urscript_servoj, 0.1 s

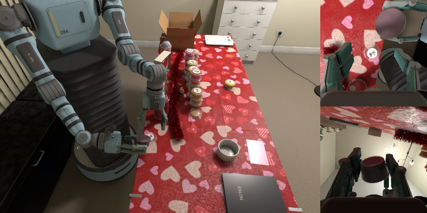R joints 30 -3 37 96 -48 56, 564 -8 89, 63 76 -16, -78 60 -20, 50. L joints 49 -12 57 4 -97 -25, 537 63 134, 12 -23 -97, -58 -81 12, 84. Torso joints 357. Camera 977 -258 773, -55 46 -70, 64 77 0
servoj([0.5256, -0.0555, 0.6422, 1.6681, -0.8341, 0.9747]) # right
rq_move(149) # right
servoj([0.8531, -0.2180, 0.9883, 0.0664, -1.6961, -0.4392]) # left
rq_move(76) # left
set_torso([0.357])

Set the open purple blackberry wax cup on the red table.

servoj([0.5244, -0.0551, 0.6442, 1.6685, -0.8347, 0.9755]) # right
rq_move(161) # right
servoj([0.9182, -0.2582, 0.8918, 0.0841, -1.6105, -0.4473]) # left
